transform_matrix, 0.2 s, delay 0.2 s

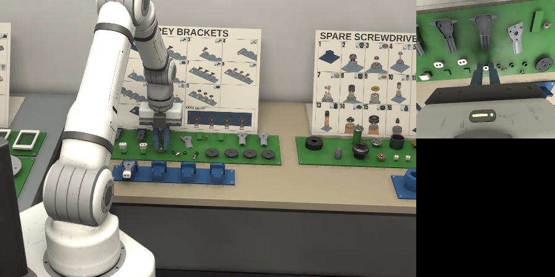R 522 280 24, 1 0 -100, 68 -74 0, 14. Base. Camera -545 -913 1024, 62 59 -52, 70 -71 2
matrix: 0.737 0.675 0.006 0.522 0.675 -0.737 0.001 0.280 0.005 0.003 -1.000 0.024; gripper: 0.014
base: 0.000 0.000 0.000

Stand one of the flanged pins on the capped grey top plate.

matrix: 0.738 0.675 0.006 0.522 0.675 -0.738 0.001 0.280 0.006 0.003 -1.000 0.026; gripper: 0.000
